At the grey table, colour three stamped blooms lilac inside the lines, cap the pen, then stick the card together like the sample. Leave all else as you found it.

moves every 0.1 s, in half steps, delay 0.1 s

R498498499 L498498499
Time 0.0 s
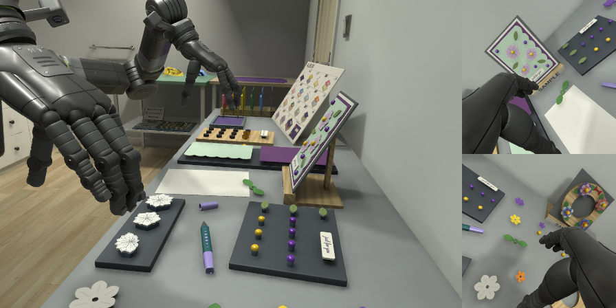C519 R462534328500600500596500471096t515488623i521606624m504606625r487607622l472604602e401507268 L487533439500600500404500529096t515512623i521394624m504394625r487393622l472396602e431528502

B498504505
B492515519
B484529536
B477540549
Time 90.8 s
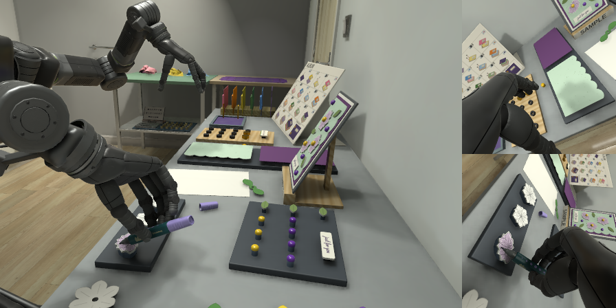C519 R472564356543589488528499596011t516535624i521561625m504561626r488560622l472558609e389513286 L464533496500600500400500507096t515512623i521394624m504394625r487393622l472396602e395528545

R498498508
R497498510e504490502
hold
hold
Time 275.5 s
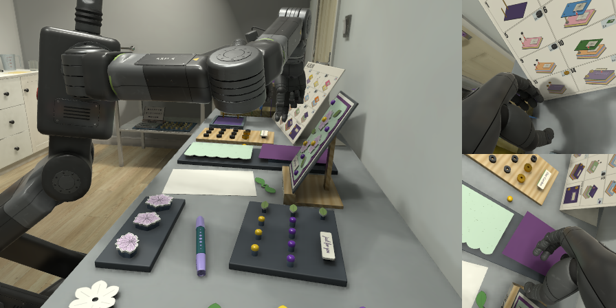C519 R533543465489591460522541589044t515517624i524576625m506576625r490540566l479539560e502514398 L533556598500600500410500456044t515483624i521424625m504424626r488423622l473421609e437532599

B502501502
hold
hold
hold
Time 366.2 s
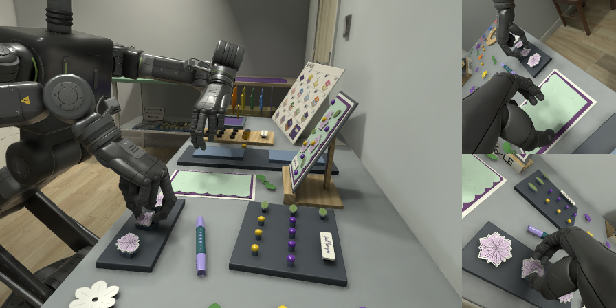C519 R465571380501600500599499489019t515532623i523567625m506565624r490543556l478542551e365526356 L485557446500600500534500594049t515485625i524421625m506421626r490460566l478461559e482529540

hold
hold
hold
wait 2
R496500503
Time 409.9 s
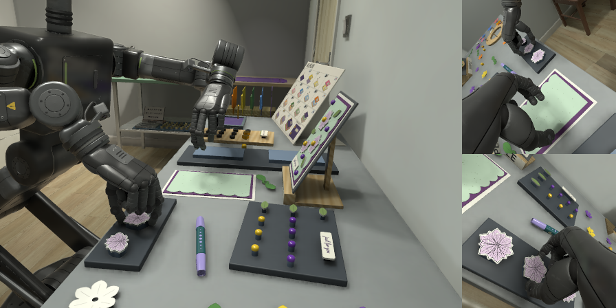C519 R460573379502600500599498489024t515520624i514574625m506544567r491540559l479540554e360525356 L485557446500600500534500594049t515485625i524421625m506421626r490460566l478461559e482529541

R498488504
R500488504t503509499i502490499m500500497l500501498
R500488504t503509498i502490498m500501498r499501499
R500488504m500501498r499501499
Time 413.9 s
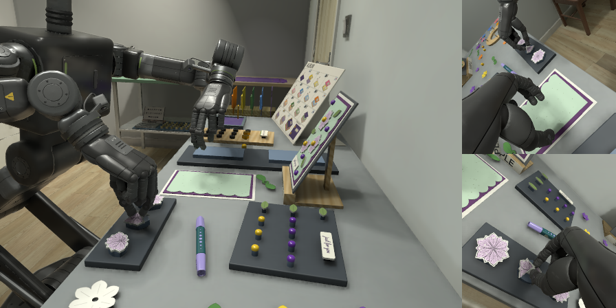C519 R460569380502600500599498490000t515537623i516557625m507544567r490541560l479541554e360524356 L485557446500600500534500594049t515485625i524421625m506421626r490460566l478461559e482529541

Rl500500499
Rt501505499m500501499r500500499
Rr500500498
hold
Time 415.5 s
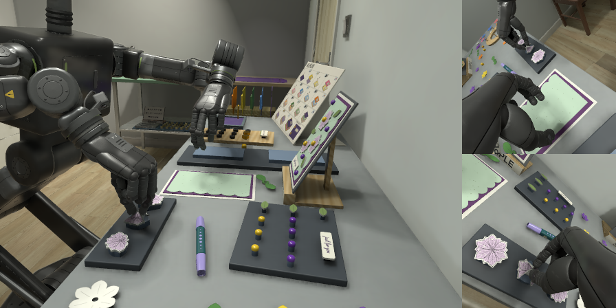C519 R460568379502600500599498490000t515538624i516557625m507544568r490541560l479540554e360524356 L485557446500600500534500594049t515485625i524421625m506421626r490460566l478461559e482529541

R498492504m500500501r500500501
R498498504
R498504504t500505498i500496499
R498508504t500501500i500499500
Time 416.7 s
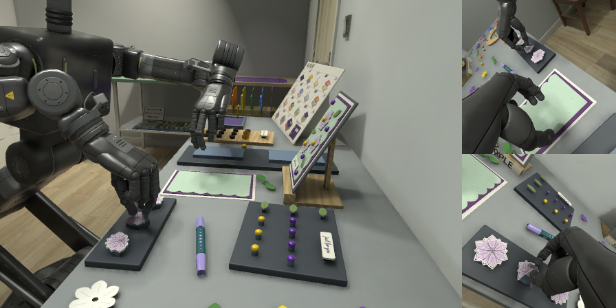C519 R461569380503600500599497490004t514536623i515565626m506544572r490540564l478540557e360525356 L485557446500600500534500594049t515485625i524421625m506421626r490460566l478461559e482529540

Rt502485502i499506500m500500502
Rt502486502i500500499l500499501
Ri500495500r500500501
Rt501499501i500494500
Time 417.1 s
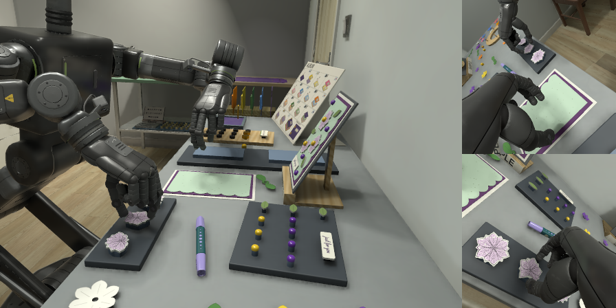C519 R460571379502600500599498489024t516518625i515570625m506544574r490540565l478539559e360525356 L485557446500600500534500594049t515485625i524421625m506421626r490460566l478461559e482529540

Rt501502500l501500501
Rt500508499i501496499l501500500
R498498504t501516497i502490497m500500497r500500497l501500498
Rt501518496i502488496m500500498r500500498 Lt500503500i500498500m500498500
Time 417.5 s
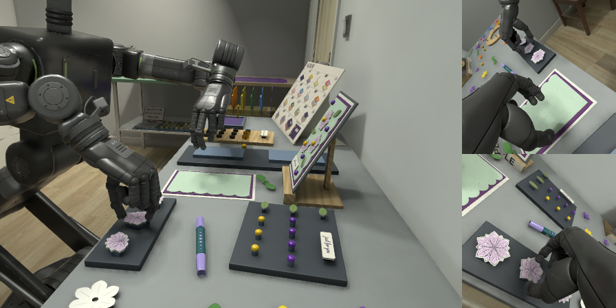C519 R460571379502600500599498489021t515520625i515568625m506544574r490541566l479539559e360525356 L485557446500600500534500594049t515485625i524421625m506421626r490460566l478461559e482529541

Rt500513498i501492498 L499500502500498500500t500508500i500492500m500492500
Rt500503499i500500499m500499501r500500501l500500501 L499500502497494501500t500509500i500492500
R498502504t499493501i500506500m500500502r500500502l500500502 L499500502497488501500
R498500504t499490502i500507501 L499500502495482502500
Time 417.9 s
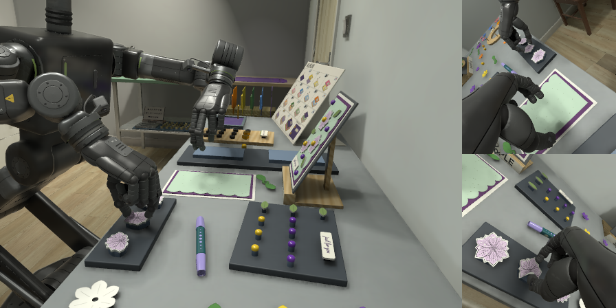C519 R460570379502600500599498489013t515528623i515567625m506544573r491540565l479539558e360525356 L485557446500600499532501595063t515492625i524414625m506414626r490460566l478461559e482530542

R498492504t500492502i500507501 L499500502493476501500i500499500
R498484504t500494501i500503500m500500501l500500501 L498502504492472503500
R499476506 L496502503490470502500
R502470510501498498500i500499500 L496502503491468500500
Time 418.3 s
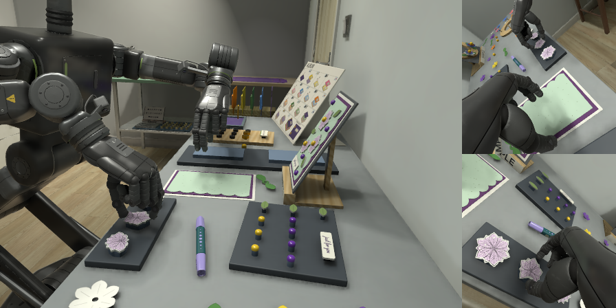C519 R460570380502600500599498489023t515521625i515574625m506544574r490540566l479539559e361525356 L486558445499600495515505599066t515494625i524413625m506413626r490460566l478461559e482532547

R511464522505496494500e512494499 L496502503491468500500
R525460535509494491500e522498498 L498502504491468500500
R538472553513492489500t501502499 L498504504493474501500
R550480569517488484500t501503500 L499504502494478499500
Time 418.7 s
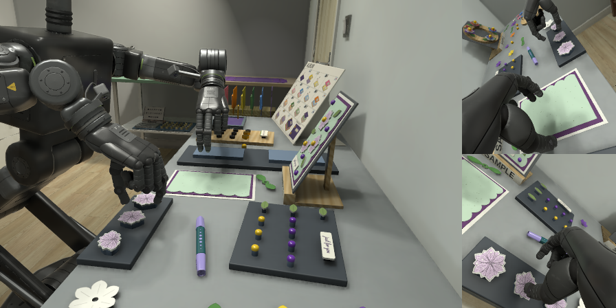C519 R465563386508600506600493493027t515517625i515574626m506544574r490540566l479539560e364525356 L485559445501599488491512599066t515494625i524413625m506413626r490460566l478461559e481533551

R558482580521486482500 L502500501496486498500
R561486583524486481500t500502500 L499498502498492499500
R561486586524486481500
R559486582523486482500 L499498502500498500500
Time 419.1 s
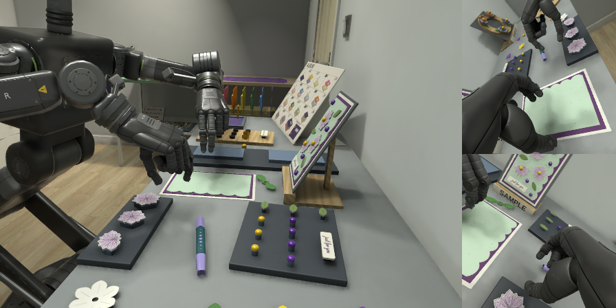C519 R478560403519596522598480501024t515520625i515574626m506544574r490540566l479539560e375531357 L485559445502599487483514598066t515494625i524413625m506413626r490460566l478461559e481534551

R551488571522488484500 L499498502
R541490560518490487500
R527494539512494490500
R518494527507496495500
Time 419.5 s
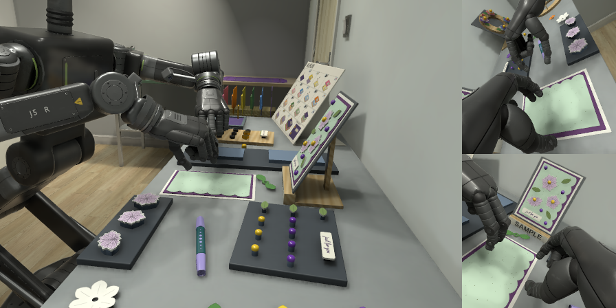C519 R487558415525590535596472505024t515520625i515574626m506544574r490540566l479539560e384536359 L485559445502599487483514598066t515494625i524413625m506413626r490460566l478461559e481534551

R509496514504498497500
R501496507
hold
hold
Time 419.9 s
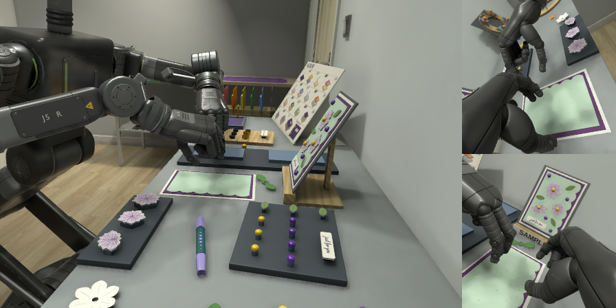C519 R488558418525589537595470506024t515520625i515574626m506544574r490540566l479539560e385537360 L485559445502599487483514598066t515494625i524413625m506413626r490460566l478461559e481534551

hold
B500499495
B500495482
B499490465
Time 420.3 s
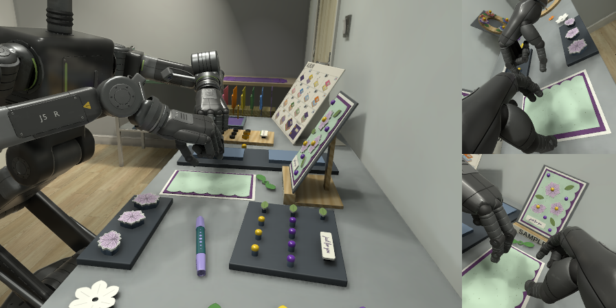C519 R487558415526589536596471503024t515520625i515574626m506544574r490540566l479539560e382537359 L484559442502599486485514598066t515494625i524413625m506413626r490460566l478461559e482534548

B498486450
B498484441
B498484439
B498486447
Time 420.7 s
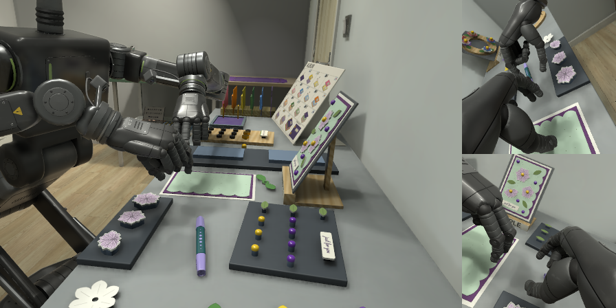C519 R468558390532589532595470487024t515520625i515574626m506544574r490540566l479539560e356537353 L470559418500599487502513599066t515494625i524413625m506413626r490460566l478461559e486534523

B499489458
B500493475
hold
R503498504
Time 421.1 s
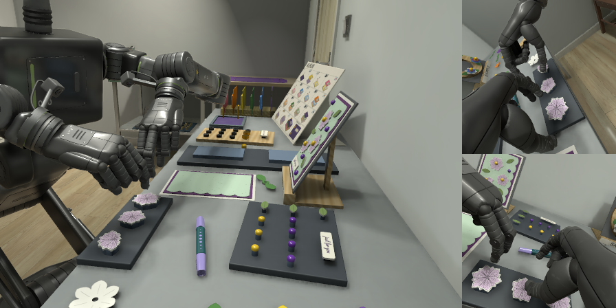C519 R458558379535589529593470480024t515520625i515574626m506544574r490540566l479539560e343537351 L463559407499599487510513599066t515494625i524413625m506413626r490460566l478461559e487534510

hold
hold
hold
hold
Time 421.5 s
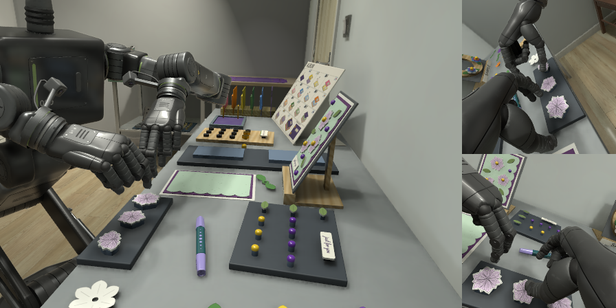C519 R458558380535589529593470480024t515520625i515574626m506544574r490540566l479539560e344537352 L463559407499599487510513599066t515494625i524413625m506413626r490460566l478461559e487534511

hold
hold
R498504504
R495512504
R490524506500502500500
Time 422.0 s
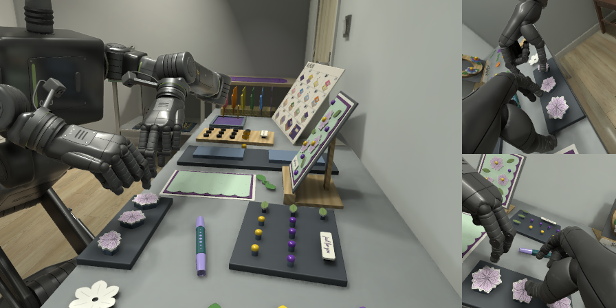C519 R458559380535589529593470480024t515520625i515574626m506544574r490540566l479539560e343537352 L463559407499599487510514599066t515494625i524413625m506413626r490460566l478461559e487534511

R489532508
R489536508500502500500
R491538509499502502500
R494534508
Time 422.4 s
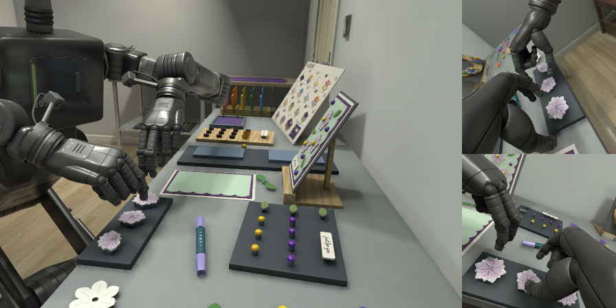C519 R456566380535589529593471478024t515520625i515574626m506544574r490540566l479539560e341540353 L463559407499599487510514599066t515494625i524413625m506413626r490460566l478461559e487534511

R495528504500502500500
R499516502
R499510502t500503500i500497500
R499502502500502496500t500505499i500495499m500500499
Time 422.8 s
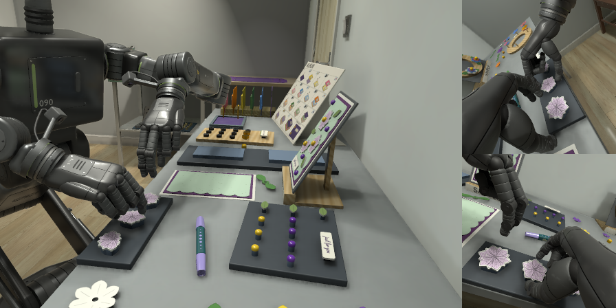C519 R456571381535589528593471477024t515520625i515574626m506544574r490540566l479539560e340541353 L463559407499599487510514599066t515494625i524413625m506413626r490460566l478461559e487534511

R501500503499502493500t500502500i500498500m500499500
R504498502t500505499i500494499m500500499l500500499
R508498502t500511498i501490498m500500497r500500497l500500497
R512498502t500501500i500501500m500500501r499500500l501500500
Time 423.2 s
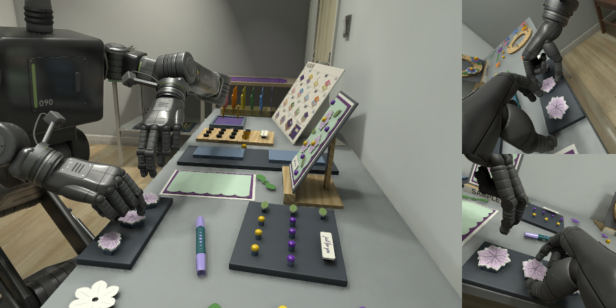C519 R456571381538588528592468477018t515523624i515569625m506543574r490540566l479539559e339542353 L463559407499599487510514599066t515494625i524413625m506413626r490460566l478461559e487534510

R516498499m500500501l500500501
R519498498t499500500r500500502
R516500499
R516502499t499505500
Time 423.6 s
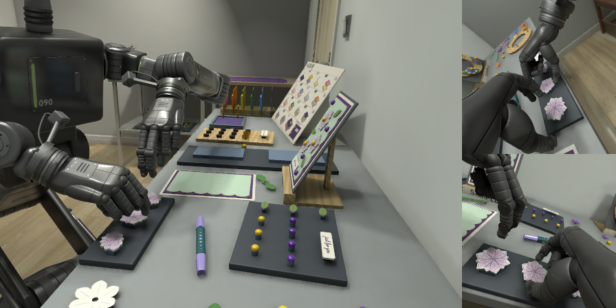C519 R459571381538588528592468477024t516518625i515571625m506543574r490540566l478539560e342543353 L463559407499599487510514599066t515494625i524413625m506413626r490460566l478461559e487534510

R518502500t499506500
R515502501t499508499
R512502502t499509499
R506502501499502497500t499508499
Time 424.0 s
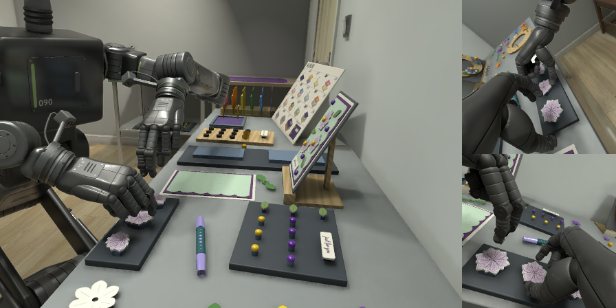C519 R461571380538588528592468477022t516520625i515571625m506543574r490540566l478539560e345544354 L463559407499599487510513599066t515494625i524413625m506413626r490460566l478461559e487534510

R504500502
Rt498507499
Rt498507499
hold
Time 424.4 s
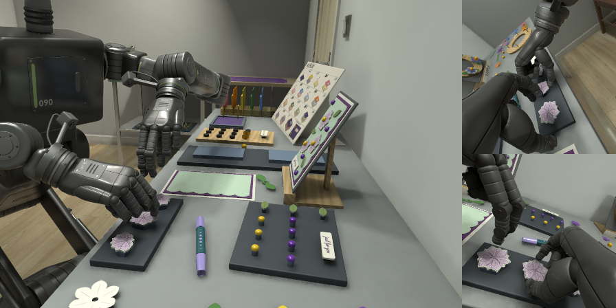C519 R462571380539588527591467476020t515522624i515571625m506543574r490540566l478539560e345544354 L463559407499599487510514599066t515494625i524413625m506413626r490460566l478461559e487534510

hold
hold
hold
hold
